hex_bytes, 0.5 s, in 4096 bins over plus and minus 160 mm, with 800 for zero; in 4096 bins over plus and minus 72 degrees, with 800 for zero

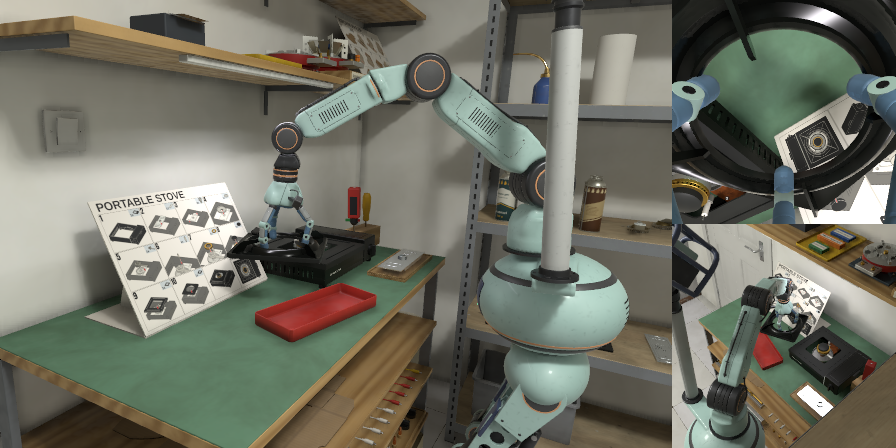R -126 289 1094, -5 100 1, -100 -5 6, 100, tips 0 -58 146, 50 29 148, -50 29 148. Base. Camera 443, 1 22 98, 100 -4 0

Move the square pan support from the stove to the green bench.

8008008008008008000008008008008008008008008008008008F4800
